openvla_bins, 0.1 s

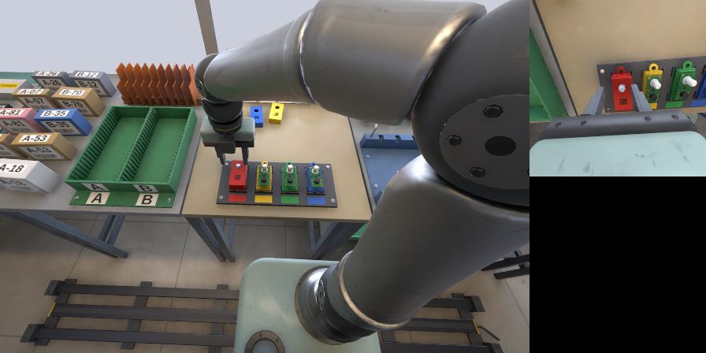R -78 -44 559, 0 54 84, 100 2 -2, 47. Camera 513, 0 -54 -84

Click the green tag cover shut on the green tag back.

122 114 135 128 127 127 109
